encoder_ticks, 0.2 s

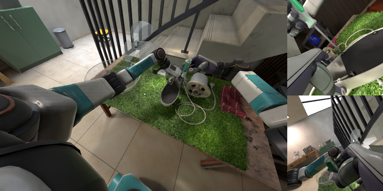R joints 80 11 -64 42 -33 74 157, 627 93 269, -71 66 -25, 62 75 23, 10, tips 15 33 121, 20 60 122, 4 56 121, -13 56 119, -27 56 107. L joints 62 24 -33 61 81 -72 -75, 697 131 94, 20 -15 -97, -14 97 -18, 71, tips 15 -7 122, 21 -96 121, 4 -89 123, -13 -87 119, -28 -88 105. Torso joints 186. Camera 175 42 544, 53 35 -77, 55 -84 0
2958,2170,1321,2526,1669,2887,3837,10,15,33,121,20,60,122,4,56,121,-13,56,119,-27,56,107,2755,2322,1672,2741,2972,1233,1193,71,15,-7,122,21,-96,121,4,-89,123,-13,-87,119,-28,-88,105,186

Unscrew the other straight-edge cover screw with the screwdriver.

2907,2245,1334,2687,1667,2736,3870,0,13,61,108,21,46,118,5,45,115,-12,52,117,-27,56,108,2754,2322,1673,2740,2974,1234,1190,56,16,-20,122,21,-91,122,4,-81,123,-13,-85,120,-28,-88,105,185
